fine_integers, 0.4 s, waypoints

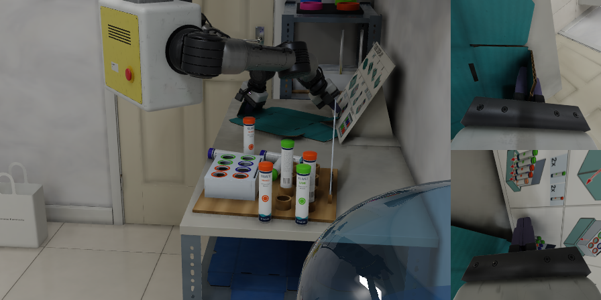R 740 37 910, 66 -15 -74, 63 -41 65, 0. L 506 266 883, -9 44 -90, -18 88 45, 3. Base. Camera -741 -1607 1528, 49 80 -34, 85 -53 0
73981,3692,90986,21738,13002,7091,0,50565,26555,88337,3120,-29966,-7043,287,0,0,0

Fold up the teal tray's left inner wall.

74671,2814,90604,21701,12966,7090,500,50424,26625,88208,3288,-29940,-7122,1989,3,3,-4
